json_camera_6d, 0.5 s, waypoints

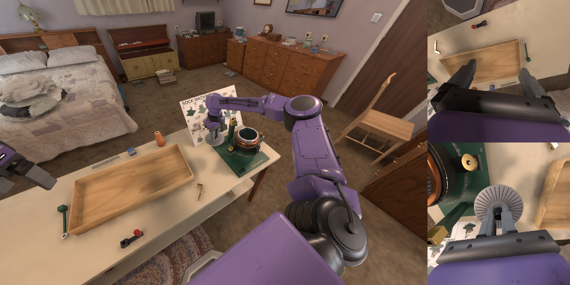R 5 -34 776, 0 68 74, -79 45 -42, 17. L -470 106 358, 0 68 73, -100 6 -6, 94. Base. Head -32 47. Camera 1484, 0 -68 -73
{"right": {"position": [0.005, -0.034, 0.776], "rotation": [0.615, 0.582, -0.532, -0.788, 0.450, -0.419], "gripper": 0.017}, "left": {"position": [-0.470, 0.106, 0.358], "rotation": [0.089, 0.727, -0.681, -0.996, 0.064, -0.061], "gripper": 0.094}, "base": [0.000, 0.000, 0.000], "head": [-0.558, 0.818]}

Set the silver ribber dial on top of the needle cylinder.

{"right": {"position": [0.115, -0.089, 0.717], "rotation": [0.566, 0.602, -0.563, -0.824, 0.416, -0.384], "gripper": 0.000}, "left": {"position": [-0.471, 0.106, 0.358], "rotation": [0.097, 0.725, -0.682, -0.995, 0.072, -0.065], "gripper": 0.094}, "base": [0.000, 0.000, -0.001], "head": [-0.558, 0.818]}
